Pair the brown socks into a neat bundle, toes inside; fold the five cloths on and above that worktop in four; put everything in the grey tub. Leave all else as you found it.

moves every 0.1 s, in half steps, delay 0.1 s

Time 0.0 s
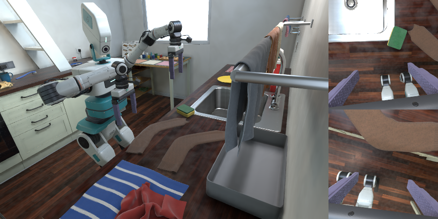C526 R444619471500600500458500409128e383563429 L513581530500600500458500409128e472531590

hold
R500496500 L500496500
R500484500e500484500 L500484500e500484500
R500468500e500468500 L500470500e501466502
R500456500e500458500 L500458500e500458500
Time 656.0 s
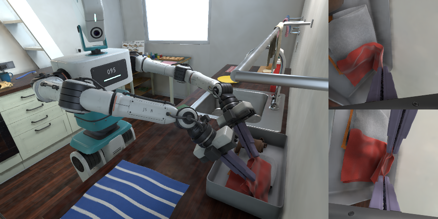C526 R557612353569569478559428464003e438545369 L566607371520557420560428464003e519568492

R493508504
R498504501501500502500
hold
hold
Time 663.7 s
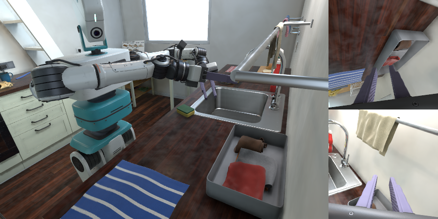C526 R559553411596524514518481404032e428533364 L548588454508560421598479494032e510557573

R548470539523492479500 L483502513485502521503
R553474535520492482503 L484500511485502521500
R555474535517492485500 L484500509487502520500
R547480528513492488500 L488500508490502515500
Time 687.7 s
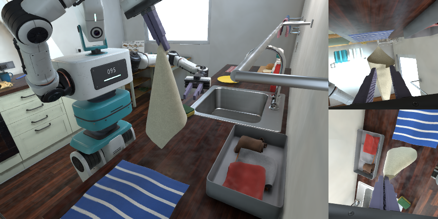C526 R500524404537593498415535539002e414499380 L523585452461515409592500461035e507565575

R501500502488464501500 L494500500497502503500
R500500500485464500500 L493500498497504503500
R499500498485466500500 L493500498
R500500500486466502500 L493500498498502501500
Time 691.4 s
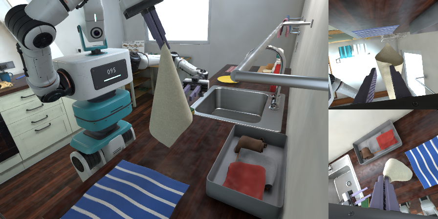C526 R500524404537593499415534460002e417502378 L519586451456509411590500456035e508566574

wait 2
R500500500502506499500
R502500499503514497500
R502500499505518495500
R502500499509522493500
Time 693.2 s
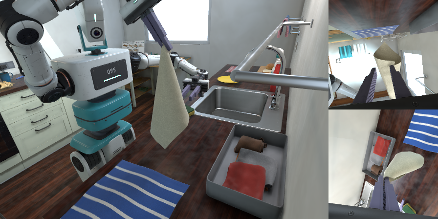C526 R502524403549587491421549536002e410499377 L519586451456509411590500456035e508566574

R504500499511532493500
R503500497511532493500
R503500497512530492500
R504500499514530490500
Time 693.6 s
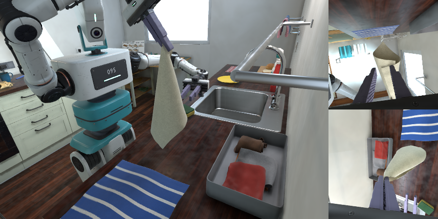C526 R503524403551585485435549558002e409497378 L519586451456509411590500456035e508566574

R503500497513530488500e485492504
R503500497513528488500
R504498499513528488500
R504500499513530488500
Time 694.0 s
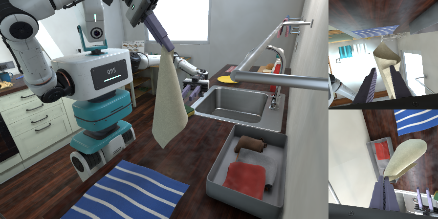C526 R503524402554582482454546576002e406496379 L519586451456509411590500456035e508566574

R504500499513530486500
R504498499513528486500
R501500498513528488500
R503500497513530488500
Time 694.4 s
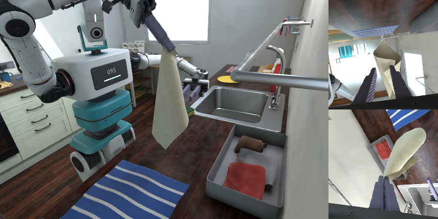C526 R504524402558579478477541588002e405495380 L519586451456509411590500456035e508566574

R504500499513530488500
R504500499513528488500
R501500498513528488500
R501500498513530488500
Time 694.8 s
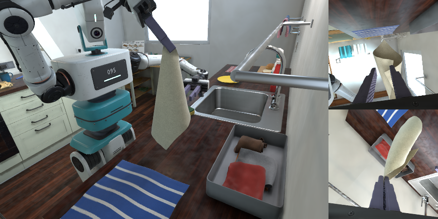C526 R505524402559576473501533595002e404493382 L519586451456509411590500456035e508566574

R503500497513530486500e494486516
R503500497513528486500
R502500499513526488500
R501500498512524490500
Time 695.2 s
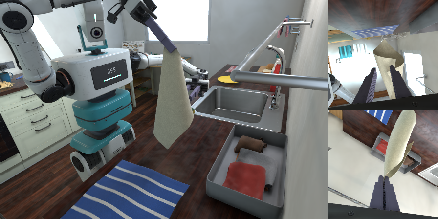C526 R506524401560573468525522594002e403491384 L519586451456509411590500456035e508566574

R501500498509520493500
R500500500507514494500
R500500500
hold
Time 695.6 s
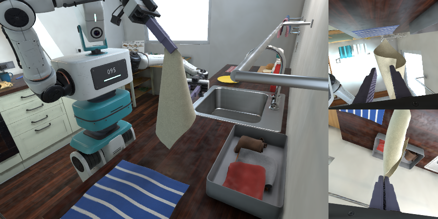C526 R506524401559572464540513591002e403490387 L519586451456509411590500456035e508566574

R500500500500502500500
hold
hold
hold
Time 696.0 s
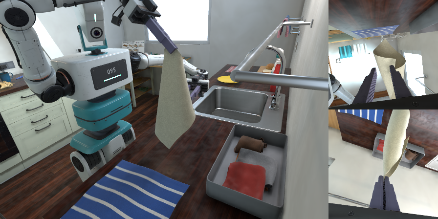C526 R506524401559572463541512590002e403489387 L519586451456509411590500456035e508566574

hold
hold
hold
hold
hold
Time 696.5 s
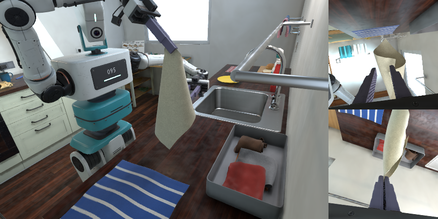C526 R506524401559572463541512590002e403489387 L519586451456509411590500456035e508566574

hold
hold
R499502498500502500500 L501496498502498499500
R501502496500506500500 L501494496502496499500
R501502496500510500500 L501492496502494499500
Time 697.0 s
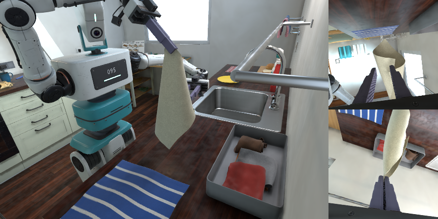C526 R506525400558572463542512590002e403489387 L519585451457510410590500457035e508566574

R501500496500514500500 L502490493504492499500
R501500496500516500500 L503488489506492498500
R500502494499516498500 L503486487506490498497
R500504492499518498500 L500486485505490496497
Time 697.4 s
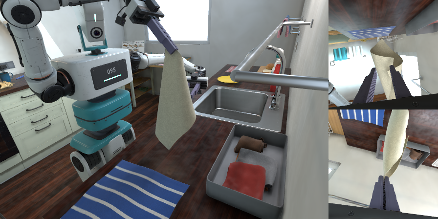C526 R506525399554572457551512585002e405488390 L519583449462513408592501462035e507564575

R500502494500518500500 L500486484505490496500
R500502494500518500500 L502488483506490498500
R500504494500516500500 L501486481506488498500
R500504492500516500500 L499482480506488498500
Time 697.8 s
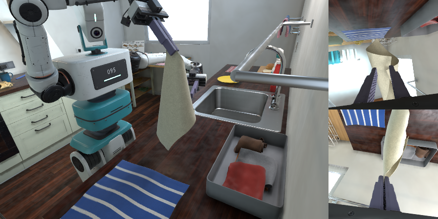C526 R506526398548572450562512577002e408487395 L519580445470518406595501469032e507562576

R500502492500518500500 L496482476506490498500
R500502494500518500500 L494484472506490498500
R500502494500516500500 L494482471506488498497
R500504494500516500500 L493482469506488498500
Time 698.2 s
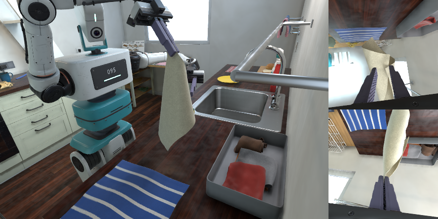C526 R506526396541572444572512569002e412487399 L519576440478522405597501478032e508561575

R500502494498518501500 L493484467508490498500
R500502494498518501500 L495488466506490500500
R500504494500516500500 L495490468506488500500
R500504492499516498500 L497492466504490499500
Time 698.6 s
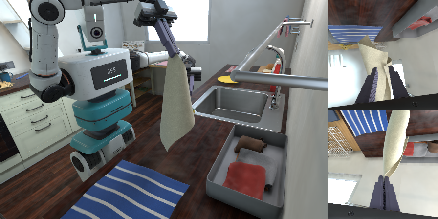C526 R506527395533572439580513559002e416488403 L517573432486527405599501486029e511558571

R500502494499516498500 L498494463502492499500
R500502494500516500500 L500496463502490499500
R501504496500514500500 L502496462502490499500
R498502494500514500500 L503496460502492501500e519462457
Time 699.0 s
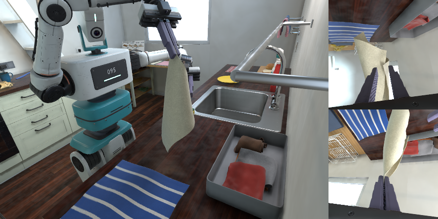C526 R506527393526572436586512549002e420489406 L517571424493529405600500493029e516553564

R498502494500516500500 L505496457502492501497e519462455
R500502494500514500500 L505496459502492499500e517478458
R501502496500512500500 L505500465502492499500e515494465
R499502496500510500500 L505500472
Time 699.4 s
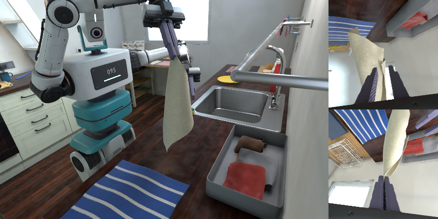C526 R506528392519572433591512539002e424491409 L518571415498531405600500498029e520546555

R499500498498508501500 L504500478500496500500
L505500488
hold
L500500500
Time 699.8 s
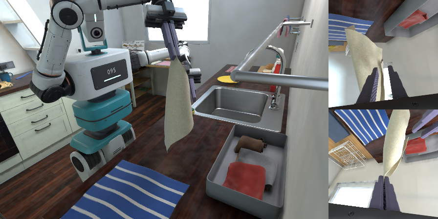C526 R506528392516572432593513535002e426492411 L519571411501531405600500501026e522547550

hold
hold
hold
hold
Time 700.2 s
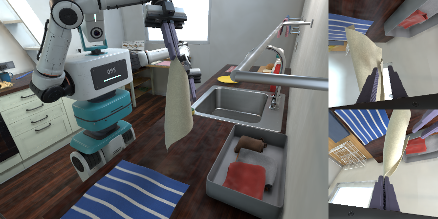C526 R506528392516572432593513535002e426492411 L519571411501531405600500501026e522547550

hold
hold
hold
hold
